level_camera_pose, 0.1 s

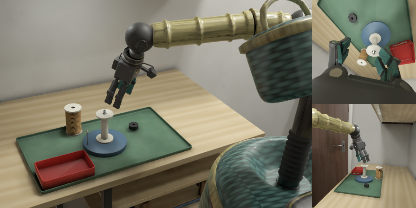R -83 620 1146, -27 94 21, -36 10 -93, 78. Camera 805, 3 49 87, 100 -6 0
R479655536473594521464510407078

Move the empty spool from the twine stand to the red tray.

R475655530470593523446503416079
